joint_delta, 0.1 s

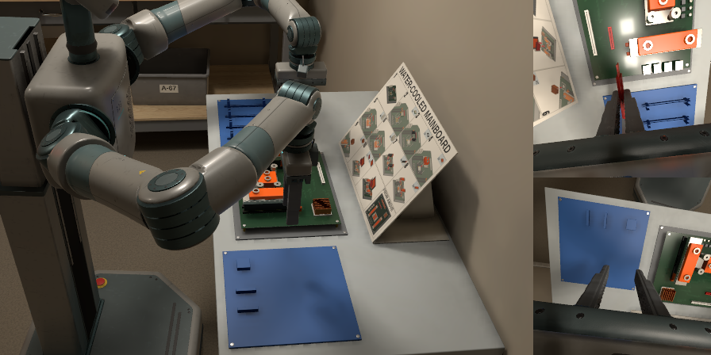R joints 120 51 -104 115 -69 91 -124, 519 -270 1032, 1 0 -100, -10 99 0, 49. L joints 106 40 -96 111 103 -90 -13, 553 181 968, 0 1 -100, -99 -12 0, 9. Torso joints 618. Base. Camera 443 -1229 1863, 2 79 -61, 100 0 4

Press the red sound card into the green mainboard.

R498503499504498501500500 L486409509453496512544491 B500500500
